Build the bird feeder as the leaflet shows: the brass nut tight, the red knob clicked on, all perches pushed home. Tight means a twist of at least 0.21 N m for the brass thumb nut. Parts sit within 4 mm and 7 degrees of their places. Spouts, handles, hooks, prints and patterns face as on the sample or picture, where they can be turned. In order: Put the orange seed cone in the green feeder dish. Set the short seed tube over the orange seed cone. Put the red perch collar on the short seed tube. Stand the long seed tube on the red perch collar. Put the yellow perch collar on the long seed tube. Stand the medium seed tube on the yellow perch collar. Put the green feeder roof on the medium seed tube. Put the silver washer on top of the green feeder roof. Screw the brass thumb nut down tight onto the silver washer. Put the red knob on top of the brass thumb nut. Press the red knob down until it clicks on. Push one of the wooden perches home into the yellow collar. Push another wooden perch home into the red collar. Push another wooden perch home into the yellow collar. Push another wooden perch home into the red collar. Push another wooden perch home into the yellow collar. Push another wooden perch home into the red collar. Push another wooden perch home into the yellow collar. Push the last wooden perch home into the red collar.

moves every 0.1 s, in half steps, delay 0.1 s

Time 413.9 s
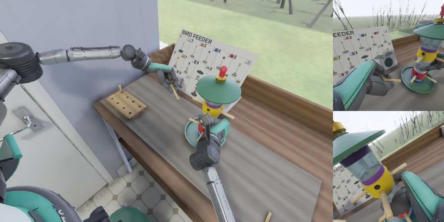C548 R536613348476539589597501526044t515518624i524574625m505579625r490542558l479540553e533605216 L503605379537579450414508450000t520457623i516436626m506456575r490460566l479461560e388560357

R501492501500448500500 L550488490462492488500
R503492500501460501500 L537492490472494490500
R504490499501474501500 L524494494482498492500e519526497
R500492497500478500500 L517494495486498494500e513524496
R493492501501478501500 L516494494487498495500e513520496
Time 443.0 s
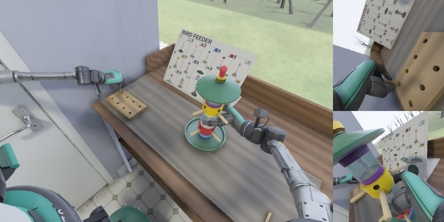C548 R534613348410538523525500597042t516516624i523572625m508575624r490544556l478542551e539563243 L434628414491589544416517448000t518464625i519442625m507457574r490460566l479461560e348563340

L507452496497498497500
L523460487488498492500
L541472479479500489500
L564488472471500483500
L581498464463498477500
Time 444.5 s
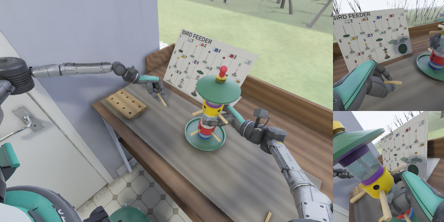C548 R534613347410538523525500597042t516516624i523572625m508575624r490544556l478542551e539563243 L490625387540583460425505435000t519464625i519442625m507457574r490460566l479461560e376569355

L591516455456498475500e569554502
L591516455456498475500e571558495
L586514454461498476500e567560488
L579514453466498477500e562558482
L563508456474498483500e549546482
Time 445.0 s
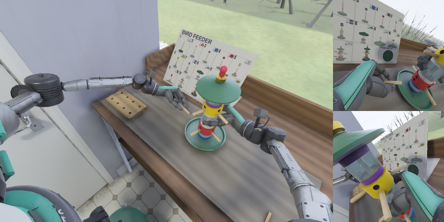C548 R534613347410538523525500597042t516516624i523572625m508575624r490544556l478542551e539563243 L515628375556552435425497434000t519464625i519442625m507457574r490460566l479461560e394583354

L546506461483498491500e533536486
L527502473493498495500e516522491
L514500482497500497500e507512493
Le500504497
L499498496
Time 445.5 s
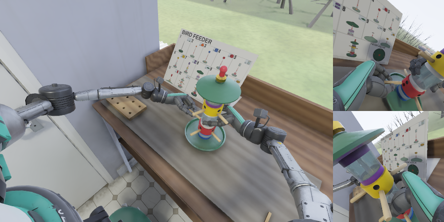C548 R534613347410538523525500597042t516516624i523572625m508575624r490544556l478542551e539563243 L524629367559540430425494434000t518464625i519442625m507457574r490460566l479461560e402591351

hold
hold
hold
L504498499501510501500
L508498500501520501500
L510498499503524500500
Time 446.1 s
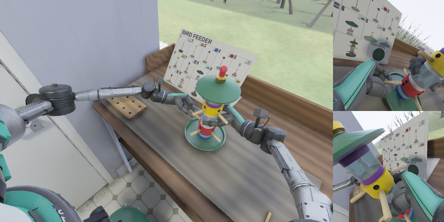C548 R534613347410538523525500597042t516516624i523572625m508575624r490544556l478542551e539563243 L524629367557540429424494436000t518464625i519442625m507457574r490460566l479461560e403591351

L509500498503522500500
L506498497
L501496499500506500500
Rt503547483m498478492
hold
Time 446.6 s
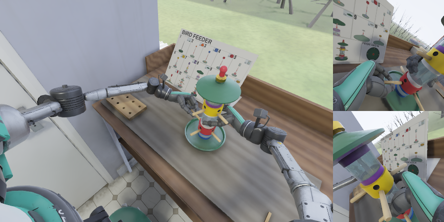C548 R534613347410538523525500597042t516516624i523572625m508575624r490544556l478542551e539563243 L525629367546541421415495448000t518464625i519442625m507457574r490460566l479461560e412591349

hold
L502500496
L502500493
L505500490
L506500489
L505498487
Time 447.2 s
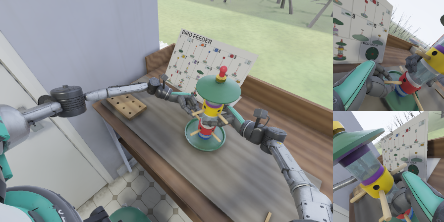C548 R534613347410538523525500597042t516516624i523572625m507575624r490544556l478542551e539563243 L526629366546541421415495448000t518464625i519442625m507457574r490460566l479461560e412592349

L502498490
L503498492t501497499
Lt502498499
hold
Lt503498499
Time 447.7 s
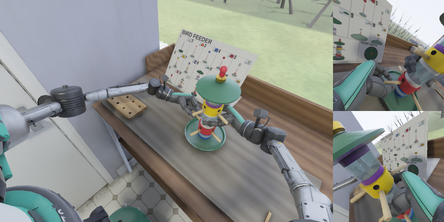C548 R534613347410538523525500597042t516516624i523572625m507575624r490544556l478542551e540563243 L526629365546541421415495448000t519464625i519442625m507457574r490460566l479461560e412592349

hold
Lt501497500
Lt499498500i500502499
L500498497t499499500i500501500
L499498499t500501499i500499500m500500501
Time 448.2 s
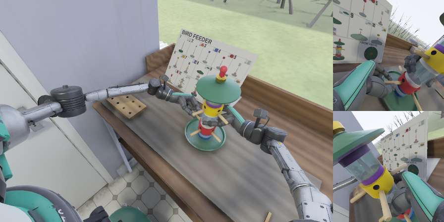C548 R534613347410538523525500597042t516516624i523572625m507575624r490544556l478542551e540563243 L526629365546541421415495448000t520464625i519442625m507457574r490460566l479461560e412592349

Lt500502499i500499500m500499500
Lt500502500i500498500m500499500
Lt500503500i500497500m500500499
Lm500501500
Li500499500
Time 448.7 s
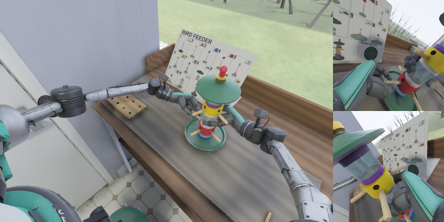C548 R534613347410538523525500597042t516516624i523572625m507575624r490544556l478542551e540563243 L526629364546541421415495448004t520466624i518440625m507456573r490460566l479461560e412592349

Li500501500
L500498500
L499498501500498500500m500500501
L496498501500492500500t500501500
L493500501497486500500t498502500i499498500
L493500498494484500500t497502500i498498500
L494498497494486500500t496502500i497497500
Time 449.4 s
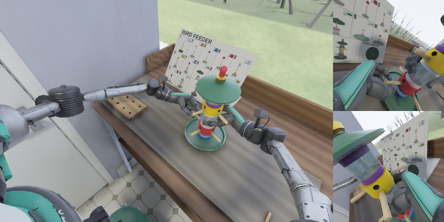C548 R534613347410538523525500597042t516516624i523572625m507575624r490544556l478542551e540563243 L526629365550541423418494444005t520469624i518439625m507457574r490460566l479461560e409592350

L497498497497490500500m499499500
hold
L499498499t499500500
hold
hold
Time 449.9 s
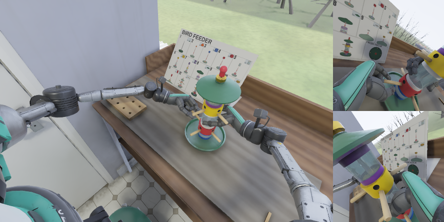C548 R534613347410538523525500597042t516516624i523572625m507575624r490544556l478542551e539563243 L525629365555539426422493438009t516470624i516436625m506456574r490460566l479461560e405592350

hold
Lt502498500i501501500
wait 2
Lt501498500i501502500
Lt500498500
Lt500498500
Lt500498500i501502500
Lt500497500
hold
Lt501497500
Lt501497500i501502500
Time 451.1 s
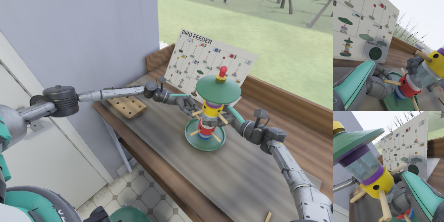C548 R534613347410538523525500597042t516516624i523572625m507575624r490544556l478542551e540563243 L525629365555539426422493438002t517465624i518440625m506456574r490460566l479461560e405592350

Lt501497500
Lt501497500
Lt501495499i501502500
Lt502494499
hold
Lt501496499i500503499
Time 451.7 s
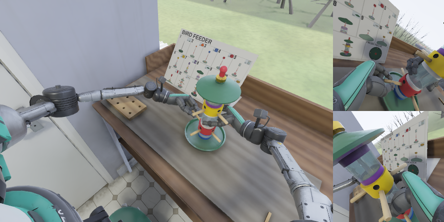C548 R534613347410538523525500597042t516516624i523572625m507575624r490544556l478542551e540563243 L525629365555539426422493438000t519461624i520439626m506456574r490460566l479461560e405592350

Li500504499
Lt500497499
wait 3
L500500497
L502500496499502499500
L500500494500502497500
L502500493500502497500
